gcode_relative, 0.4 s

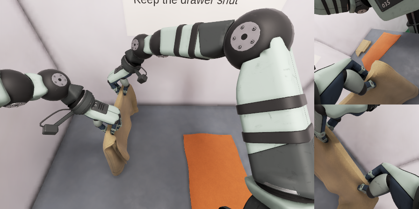R 563 -9 1118, -1 -1 -100, 28 96 -1, 2, tips 13 26 104, 18 41 105, 4 40 106, -11 40 103. L 406 38 1118, 1 0 -100, 29 96 0, 2, tips 12 -22 104, 17 -37 104, 4 -38 105, -11 -39 103. Base. Head -17 49. Camera 132 -16 1524, 63 -20 -75, -29 -96 1

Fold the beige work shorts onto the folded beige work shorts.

T1 G91 G1 X-0.7 Y-2.3 Z0.4 A0.1 B0.0 C0.0 S0.0
T2 G91 G1 X-0.7 Y-2.3 Z0.3 A0.1 B0.0 C0.0 S0.0
M100 (base) -15.9 -60.6 -2.2
